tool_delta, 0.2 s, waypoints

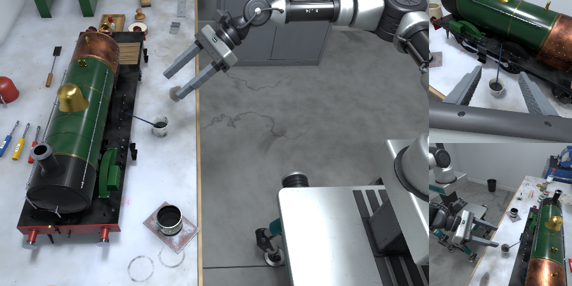R -91 635 686, -75 53 -39, -46 -1 89, 75. Camera 811, 2 79 61, 100 -2 0

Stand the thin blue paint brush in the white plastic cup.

R501500497501499501500
